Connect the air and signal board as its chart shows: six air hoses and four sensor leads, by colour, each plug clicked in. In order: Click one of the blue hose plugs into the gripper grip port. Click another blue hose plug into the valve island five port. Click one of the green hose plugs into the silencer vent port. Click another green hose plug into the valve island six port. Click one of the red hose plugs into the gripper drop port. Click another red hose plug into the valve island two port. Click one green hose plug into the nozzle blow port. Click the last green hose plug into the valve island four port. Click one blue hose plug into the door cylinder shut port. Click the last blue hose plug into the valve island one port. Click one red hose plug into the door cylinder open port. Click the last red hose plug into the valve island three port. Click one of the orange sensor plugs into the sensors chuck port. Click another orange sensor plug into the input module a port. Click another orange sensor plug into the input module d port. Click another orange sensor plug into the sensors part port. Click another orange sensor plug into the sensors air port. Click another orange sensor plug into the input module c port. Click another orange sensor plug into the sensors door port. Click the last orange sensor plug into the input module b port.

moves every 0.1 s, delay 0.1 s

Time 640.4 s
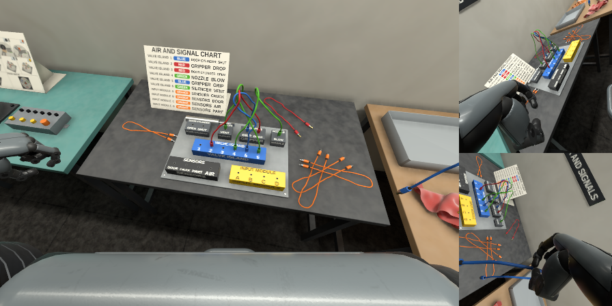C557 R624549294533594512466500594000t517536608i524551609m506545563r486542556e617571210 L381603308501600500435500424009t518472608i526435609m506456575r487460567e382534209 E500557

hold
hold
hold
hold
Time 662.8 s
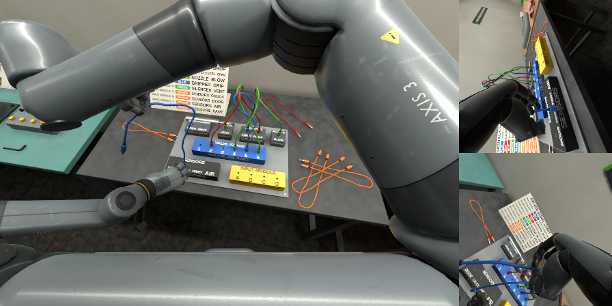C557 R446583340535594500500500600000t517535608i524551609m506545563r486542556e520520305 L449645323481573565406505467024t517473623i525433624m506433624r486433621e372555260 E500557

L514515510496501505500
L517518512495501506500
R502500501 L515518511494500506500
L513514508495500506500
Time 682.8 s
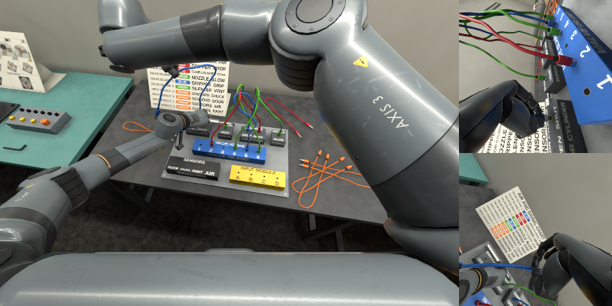C557 R460586381535594500500500600000t517535608i524551609m506545563r486542556e523529310 L467656397496575566406519473005t518466623i524445624m506443624r487450621e406594289 E500557

R501501502 L502504501
R501501502 L501505500
L501505500
L501505501
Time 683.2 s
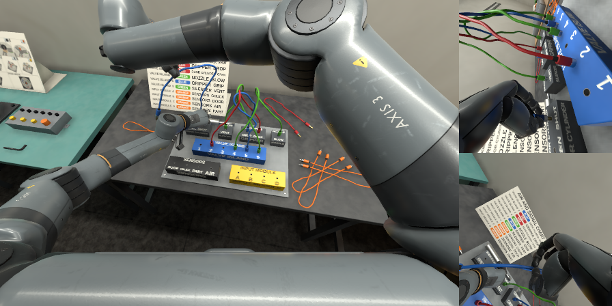C557 R460586381535594500500500600000t517535608i524551609m506545563r486542556e523529310 L467657397496575566405519473005t517466623i524445624m506442624r487450621e406594290 E500557

hold
hold
hold
L501503501
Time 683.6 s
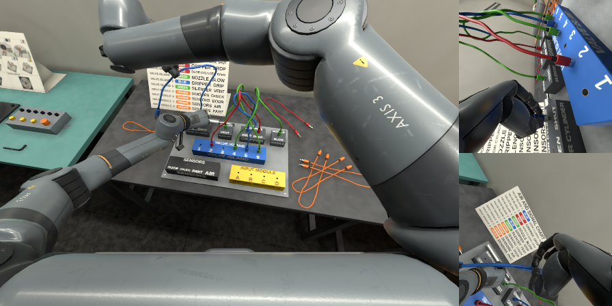C557 R460586381535594500500500600000t517535608i524551609m506545563r486542556e523529310 L467657397496575566405519473005t517466623i524445624m506442624r487450621e406595289 E500557

hold
R500501501 L500503501
Lt506467485m500518490
hold
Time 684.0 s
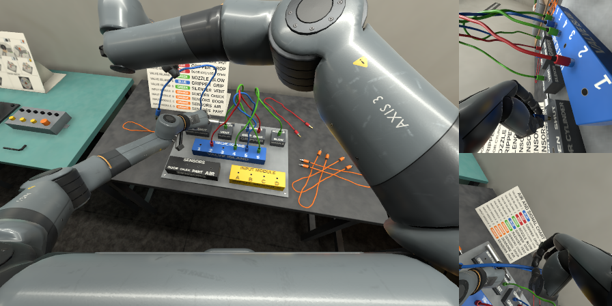C557 R460586381535594500500500600000t517535608i524551609m506545563r486542556e523529310 L467657397496575566405519473005t517466623i524445624m506442624r487450621e406595289 E500557

hold
Lt501490499i500506497m500512493r499493500
Lt503481495i499507497m500514492
Lt503480494r499493500
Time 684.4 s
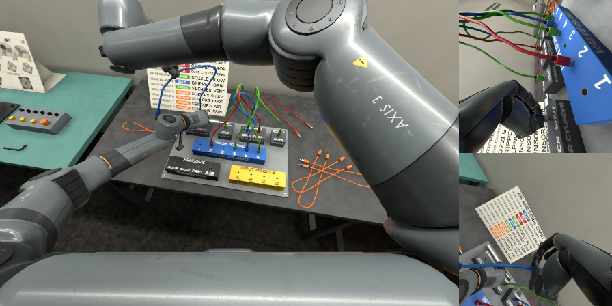C557 R460586381535594500500500600000t517535608i524551609m506545563r486542556e523529310 L467657397496575566405519473006t517468624i524446624m506443624r487447620e406595289 E500557

Li500505498r499492500
Lt504479494r499491500
Lt504480494i500506497r499490500
Lr499489501
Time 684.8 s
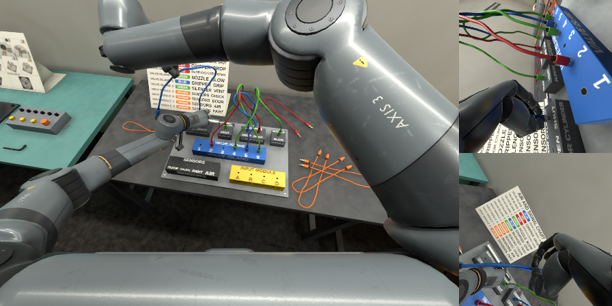C557 R460586381535594500500500600000t517535608i524551609m506545563r486542556e523529310 L467657397496575566405519473006t516468624i524446624m506443624r486436620e406595289 E500557

Lr499489501
hold
hold
L502504502499500501500
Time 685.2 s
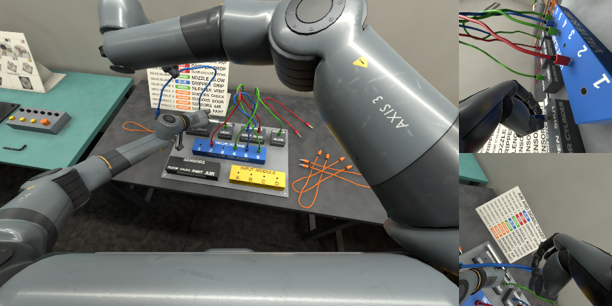C557 R460586381535594500500500600000t517535608i524551609m506545563r486542556e523529310 L467657397496575566405519473006t516468624i524446623m506443624r485425621e406595289 E500557

L502505502497499502500
L502504504494499502500
L502505504492499503500
L503507502498498505500
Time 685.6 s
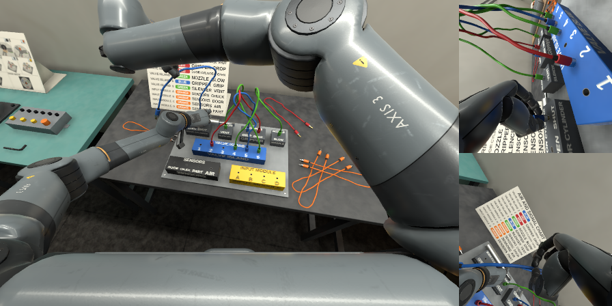C557 R460586381535594501500500600000t517535608i524551609m506545563r486542556e523529311 L467658398493579561405514471006t516468624i524446623m506443623r485424621e406590294 E500557

R501501503 L504508499505499505500
L503509496508501501500
L499509496508502496500
L494509498504503492500
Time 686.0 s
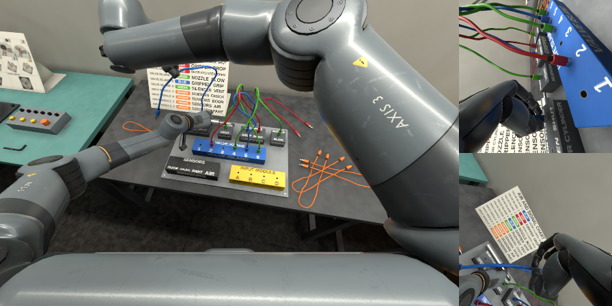C557 R460586381535594500500500600000t517535608i524551609m506545563r486542556e523529310 L467659397490574567405513471006t515468624i524447623m506443624r485424621e406589294 E500557

L492509500499503490500
R500501502 L494510502494502493500
L496510504490501497500
L499511505491499503500e502485518
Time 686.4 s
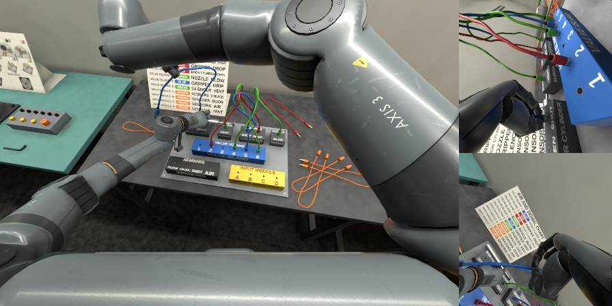C557 R460586381534594501500500600000t517535608i524551609m506545563r486542556e523529311 L466659397501576565406523474006t515467624i524446623m506442624r485424621e409599287 E500557

L501513504493497508500e501481520
L502514501499497510500
L502515499504498508500
L500515498503500501500r500495500
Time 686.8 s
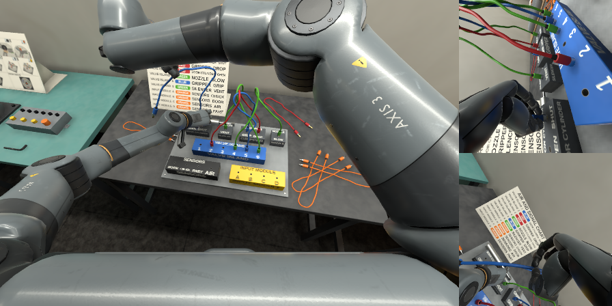C557 R460586381534594501500499600000t517535608i524551609m506545563r486542556e523529311 L467659398490578562405512470006t515467624i524446623m506442623r485424621e407590295 E500557

L496512499502502495500t505481495
L495511499501502495500t505482495i500506497m500514492
L496510499
L497504500
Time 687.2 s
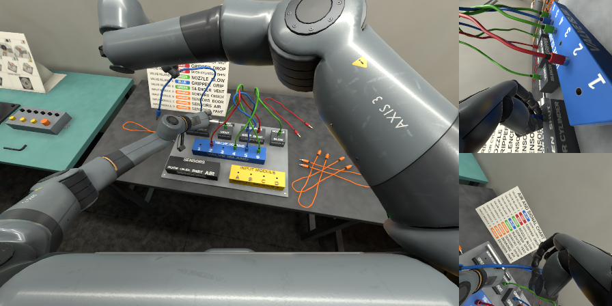C557 R460586381534594501500500600000t517535608i524551609m506545563r486542556e523529311 L467660398494576565406517472006t514467624i524446623m506441624r484419621e409597290 E500557

L498499501
L499498501
hold
hold
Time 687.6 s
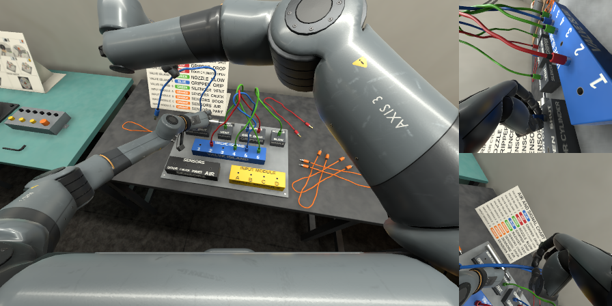C557 R460586381535594500500500600000t517535608i524551609m506545563r486542556e523529309 L467659396494577564405516472006t516467624i524446623m506442624r484419621e408595289 E500557

hold
hold
hold
hold
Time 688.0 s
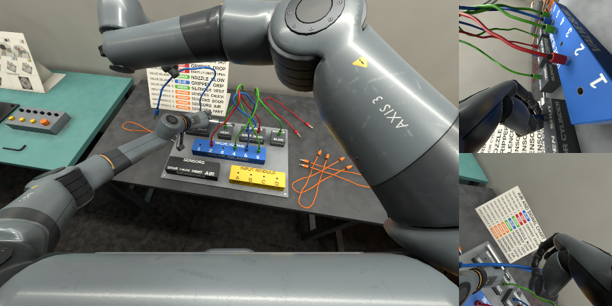C557 R460586381534594500500500600000t517535608i524551609m506545563r486542556e523529310 L466659397494577564405516472006t516467624i524446623m506442624r484419621e407595289 E500557

hold
hold
hold
hold
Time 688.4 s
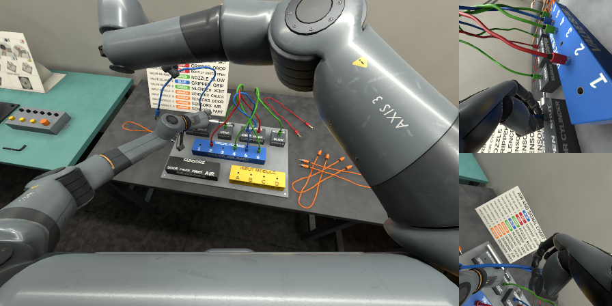C557 R460586381534594500500500600000t517535608i524551609m506545563r486542556e523529310 L466659397494577564405516472006t516467624i524446623m506442624r484419621e407595289 E500557

hold
hold
hold
hold
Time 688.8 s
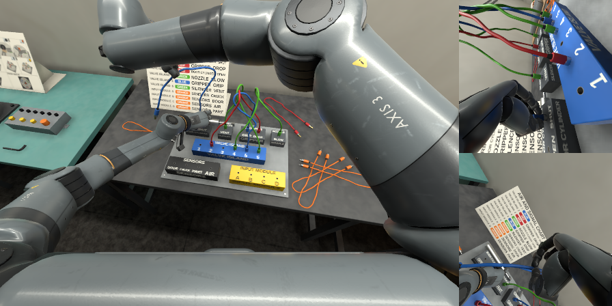C557 R460586381534594500500500600000t517535608i524551609m506545563r486542556e523529310 L466659397494577564405516472006t516467624i524446623m506442624r484419621e407595289 E500557

hold
hold
hold
hold
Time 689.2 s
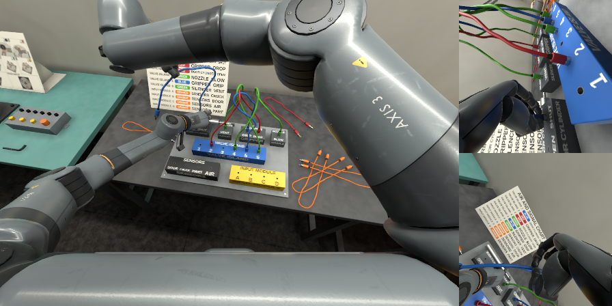C557 R460586381534594500500500600000t517535608i524551609m506545563r486542556e523529310 L466659397494576564405516472006t516467624i524446623m506442624r484419621e407595289 E500557

hold
hold
hold
hold
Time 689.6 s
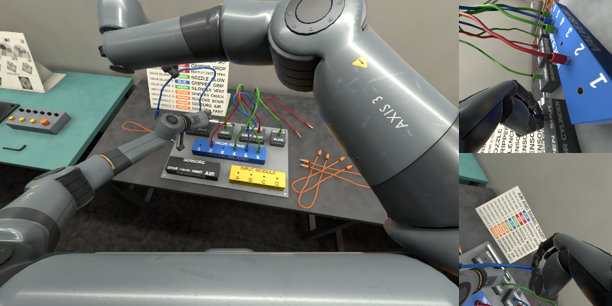C557 R460586381534594500500500600000t517535608i524551609m506545563r486542556e523529310 L466659397494576564405516472006t516467624i524446623m506442624r484419621e407595289 E500557

hold
hold
hold
hold
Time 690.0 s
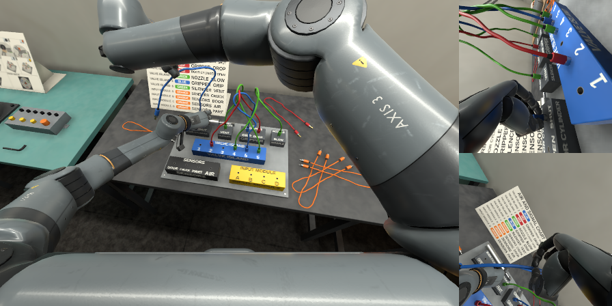C557 R460586381534594500500500600000t517535608i524551609m506545563r486542556e523529310 L466659397494576564405516472006t516467624i524446623m506442624r484419621e407595289 E500557

hold
hold
Lt502490498i500504499m500508496
L499499501t500499500i500501500m500501500
L499498501t500501500i500499500m500499500r500499500
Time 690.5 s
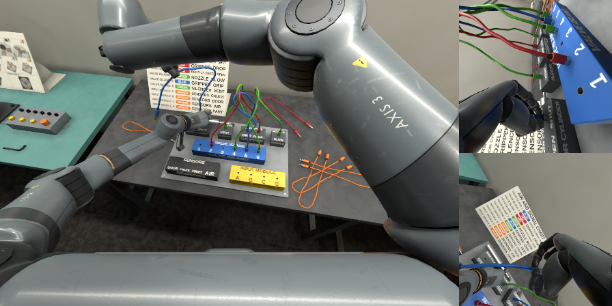C557 R460586381534594500500500600000t517535608i524551609m506545563r486542556e523529310 L466659397494576564405516472007t516467624i524445623m506442624r484419621e407595289 E500557

L499498500t500502500i500498500m500499500r500498500
L500496497m500499499r500497500
L500493493t500503499i500498499m500498499r500496500
L501489488t500507499i501491500m500492499r499492500
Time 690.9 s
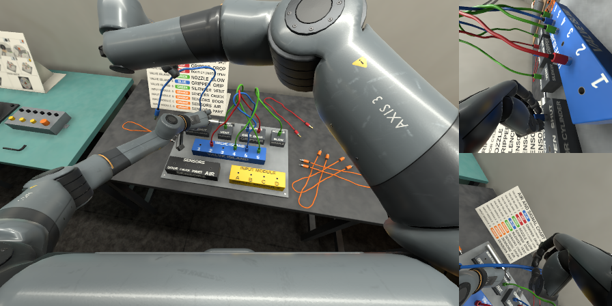C557 R460586381534594500500500600000t517535608i524551609m506545563r486542556e523529309 L466659396494576564406517472011t516469625i524443623m506439624r484418621e406594289 E500557

L502486483t501508499i501488501m500490500
L499484478500501501500t501505500m500493501r500497500
R501500500 L494483473r500501500
L486486468499501502500m500500501r500504500
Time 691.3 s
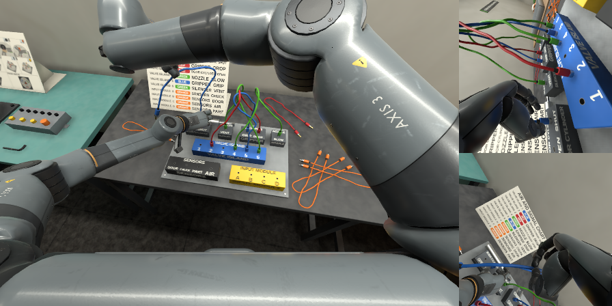C557 R460586381535594500500500600000t517535608i524551609m506545563r486542556e523529310 L466653389494576565405516472028t517476624i525432624m506430624r484410621e398586289 E500557

L479490464498502503500r500504500
L474493462499502503500r500505500
R499499499 L472495460499501502500r500505500
L471497459r500505500
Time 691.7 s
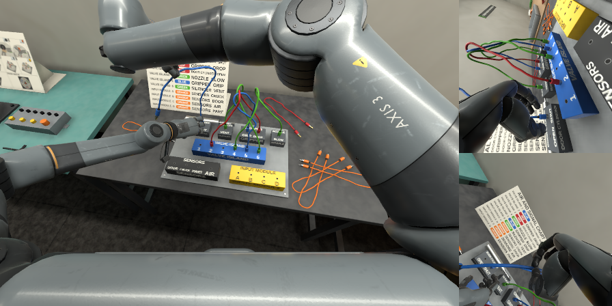C557 R460586381534594500500500600000t517535608i524551609m506545563r486542556e523529310 L458648374492577564404512474029t517476624i526431624m506430625r484415621e385572283 E500557

R500500499500499499500 L471498459r500504500
R501503497500496499500 L472498459500500501500r500504500
R501506495500492498500 L471496461r500505500
R502508495500490498500 L469492465r500505500
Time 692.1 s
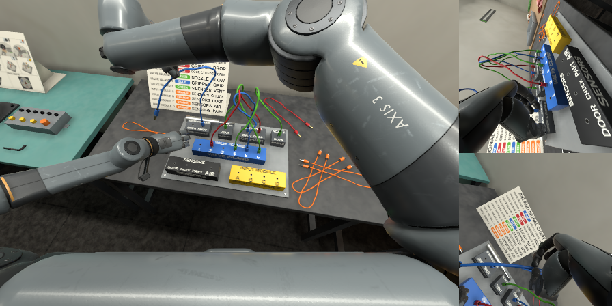C557 R460587380535594501497500600000t517535608i524551609m506545563r486542556e524529310 L445646356492577563404511474029t517476624i526431624m506430625r484420621e375571263 E500557

R502509495500488498500 L465488470r500505499
R502511493501485498500 L462482475r500505499
R502514491501481497500 L460479480r500504500
R503516491501479496500 L465481485r500504500e501491464
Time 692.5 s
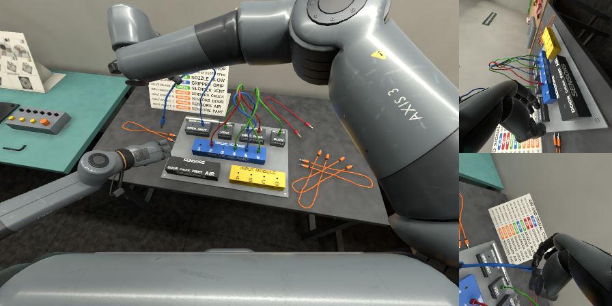C557 R461591378538592509478500598000t517535608i524551609m506545563r486542556e530528312 L432641343492577563404511474029t517476624i526431624m506430625r485426621e372571239 E500557

R505516492501479496500 L474485489e502494474
R506516492501479497500e522496504 L485492495
R506516493502479497500
R507515494502479497500 L499500501
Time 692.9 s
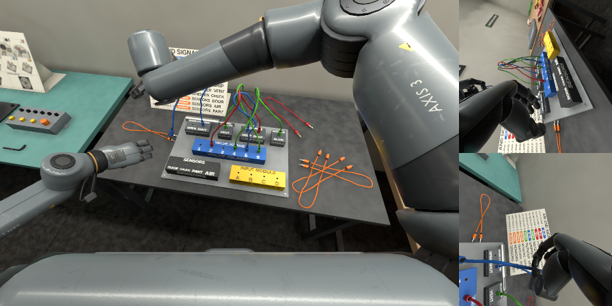C557 R462598375538590523448500586000t517535608i524551609m506545563r486542556e540527314 L421634338492577563404511475029t517476624i526431624m506430625r485430621e373568227 E500557

R507515493502479497500 L499500500500499500500
R508515493502479498500
R508515493503479498500 L500499501
R507513495503481498500e519502500 L503491507500500502500
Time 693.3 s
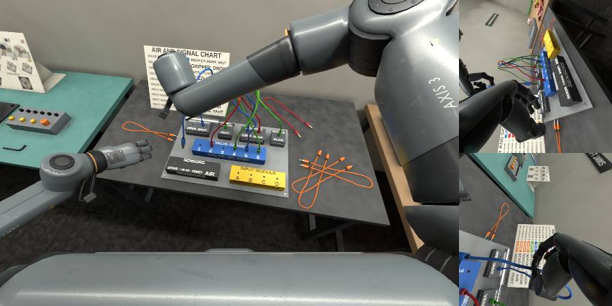C557 R465604372532587538424500565000t517535608i524551609m506545563r486542556e550528315 L421635338492577563404511474029t517476624i526431624m506430625r485430621e373568227 E500557

R507512496502483498500 L506483513500501503500
R505510497502486499500 L507480516499501503500
R505509497501489499500 L507480517499501503500
R504506497501492500500 L506483514
